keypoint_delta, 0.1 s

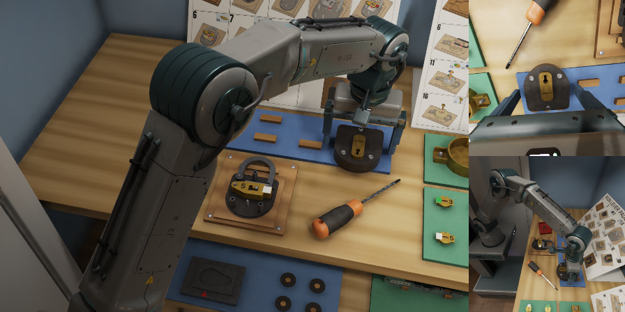R 198 696 636, 0 100 0, -97 0 26, 110. Camera 1584, -4 75 66, 100 6 0

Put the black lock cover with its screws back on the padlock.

R500509500
